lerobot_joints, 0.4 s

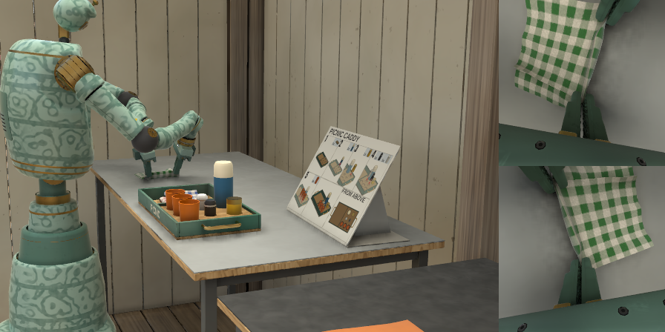R joints 47 16 -47 81 99 -116 -94, 460 -59 31, -19 33 -92, 8 94 32, 2. L joints 70 -10 -102 84 102 -128 146, 349 -59 30, 19 32 -93, 5 -95 -32, 5. Torso joints 340. Base. Camera -322 -2605 556, 39 90 -19, 92 -39 0
{"right_j1.pos": 46.8, "right_j2.pos": 15.9, "right_j3.pos": -47.3, "right_j4.pos": 81.5, "right_j5.pos": 99.5, "right_j6.pos": -116.3, "right_j7.pos": -93.9, "right_grip.pos": 2, "left_j1.pos": 69.9, "left_j2.pos": -10.3, "left_j3.pos": -101.7, "left_j4.pos": 84.2, "left_j5.pos": 101.7, "left_j6.pos": -127.9, "left_j7.pos": 145.9, "left_grip.pos": 5, "t1.pos": 340.0, "forward.pos": 0.0, "left.pos": 0.0, "turn_left.pos": 0.0}

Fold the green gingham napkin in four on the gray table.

{"right_j1.pos": 47.2, "right_j2.pos": 15.9, "right_j3.pos": -48.0, "right_j4.pos": 81.3, "right_j5.pos": 99.5, "right_j6.pos": -117.1, "right_j7.pos": -93.5, "right_grip.pos": 26, "left_j1.pos": 69.5, "left_j2.pos": -10.0, "left_j3.pos": -101.2, "left_j4.pos": 84.9, "left_j5.pos": 100.4, "left_j6.pos": -127.0, "left_j7.pos": 145.1, "left_grip.pos": 26, "t1.pos": 340.0, "forward.pos": 0.0, "left.pos": 0.0, "turn_left.pos": 0.0}
